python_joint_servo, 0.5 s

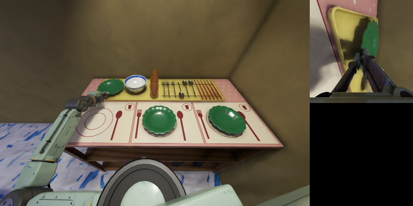R joints -84 73 86 102 -80 -36 97, 852 190 35, 81 -31 -49, 46 -18 87, 6. Torso joints 585. Base. Head -14 47. Camera 233 -19 534, 66 -16 -73, -24 -97 0
arm.servo_j([-1.458, 1.281, 1.508, 1.780, -1.404, -0.633, 1.693])
arm.gripper.move(0.006)
torso.move(0.585)
base.move(0.000, 0.000, 0.000)
head.move(-0.245, 0.821)

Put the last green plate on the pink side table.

arm.servo_j([-1.450, 1.326, 1.463, 1.791, -1.432, -0.684, 1.664])
arm.gripper.move(0.000)
head.move(-0.246, 0.821)
